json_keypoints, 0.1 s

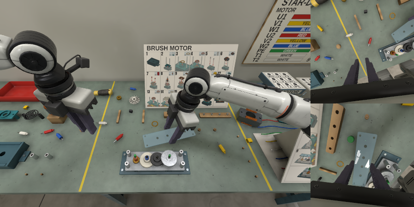R 417 -59 50, -5 20 -98, -97 -25 0, 55. L 380 219 151, 0 0 -100, -25 -97 0, 22. Base. Head 0 48. Camera 149 0 529, 67 0 -74, 0 -100 0
{"right": {"points": [422.9, -83.7, 167.5, 453.2, -49.6, 50.3, 380.5, -68.6, 50.1]}, "left": {"points": [380.2, 218.8, 271.3, 374.4, 198.4, 151.3, 385.1, 239.4, 151.3]}, "base": [0.0, 0.0, 0.000], "head": [0.000, 0.839]}

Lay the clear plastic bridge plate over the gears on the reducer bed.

{"right": {"points": [429.8, -79.1, 205.5, 440.7, -39.0, 88.3, 388.7, -78.4, 88.1]}, "left": {"points": [380.3, 218.8, 271.2, 374.4, 198.4, 151.2, 385.2, 239.4, 151.2]}}
